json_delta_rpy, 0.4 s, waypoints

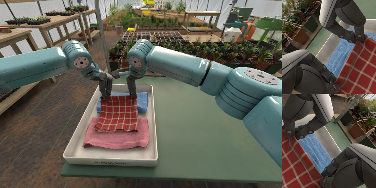R 624 36 96, -17 -5 -98, 94 30 -18, 0, tips 14 39 124, 22 49 125, 4 50 124. L 616 155 96, -17 5 -98, -93 31 18, 0, tips 16 -37 125, 22 -51 126, 5 -48 125. Base. Head 0 40. Camera 206 0 451, 77 0 -64, 0 -100 0

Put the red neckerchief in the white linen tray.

{"right": {"position": {"x": 15.5, "y": 0.0, "z": -14.3}, "rotation": {"roll": 0.0, "pitch": 0.6, "yaw": 0.5}, "thumb": {"thumb_x": 5.2, "thumb_y": 31.1, "thumb_z": -15.6}, "index": {"index_x": -3.1, "index_y": -22.3, "index_z": -12.1}, "middle": {"middle_x": -0.1, "middle_y": -7.2, "middle_z": -4.4}}, "left": {"position": {"x": 15.9, "y": 0.3, "z": -13.7}, "rotation": {"roll": 0.4, "pitch": 0.1, "yaw": -0.4}, "thumb": {"thumb_x": 2.7, "thumb_y": -33.0, "thumb_z": -16.4}, "index": {"index_x": -3.8, "index_y": 24.7, "index_z": -13.3}, "middle": {"middle_x": -0.2, "middle_y": 10.9, "middle_z": -6.2}}, "base": {"forward": 0.0, "left": -0.1, "turn_left": 0.0}}
